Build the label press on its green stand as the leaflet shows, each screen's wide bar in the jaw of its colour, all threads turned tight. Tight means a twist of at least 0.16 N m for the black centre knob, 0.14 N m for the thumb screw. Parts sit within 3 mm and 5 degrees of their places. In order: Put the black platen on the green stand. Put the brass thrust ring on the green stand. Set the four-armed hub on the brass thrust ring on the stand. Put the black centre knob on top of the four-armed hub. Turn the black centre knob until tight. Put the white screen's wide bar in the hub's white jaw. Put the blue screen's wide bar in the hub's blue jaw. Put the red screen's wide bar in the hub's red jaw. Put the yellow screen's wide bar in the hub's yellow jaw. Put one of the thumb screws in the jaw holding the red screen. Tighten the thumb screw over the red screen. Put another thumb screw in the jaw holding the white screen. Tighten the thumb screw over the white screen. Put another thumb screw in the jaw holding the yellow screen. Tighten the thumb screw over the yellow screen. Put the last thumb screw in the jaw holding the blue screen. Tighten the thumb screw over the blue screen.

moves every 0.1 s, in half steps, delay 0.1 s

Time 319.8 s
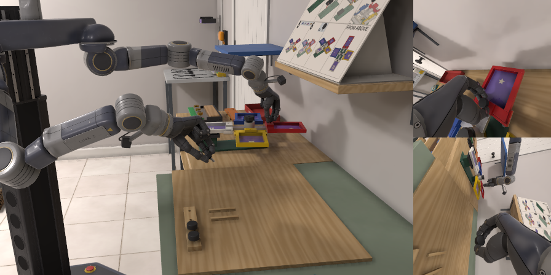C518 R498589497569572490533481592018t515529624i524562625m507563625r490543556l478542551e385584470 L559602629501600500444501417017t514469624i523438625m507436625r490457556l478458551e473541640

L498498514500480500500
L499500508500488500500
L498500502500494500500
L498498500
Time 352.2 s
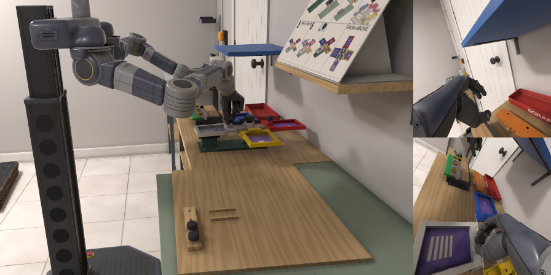C518 R518602625500600499554501584017t514531624i524563625m506563624r490540560l479540554e479559529 L507589737555575537485553416034t515477624i524429625m507429625r490459566l479461560e414538736

R500500498500586500500t505527489l500501498
R500500498500594500500
R500500500500602500500r500501498l500501498e525498570
R500500500500606500500
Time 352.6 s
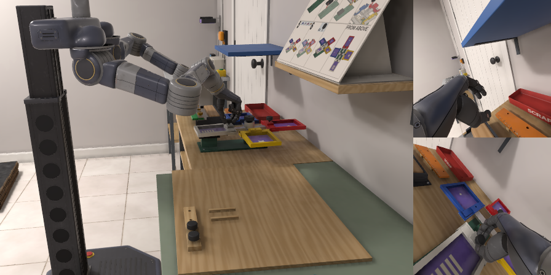C518 R518602625499600500595501530017t514531624i524563625m506563624r490541558l478541552e483559538 L506589737555575537485553416034t515477624i524429625m507429625r490459566l479461560e414538736

R502498498500610500500e522496600
R502498498500612500500r499501499l500501499
R500500498498608500500t504524491i498486495m500490496
R500500498498576500500t502511497i499495498m500496498r500501500
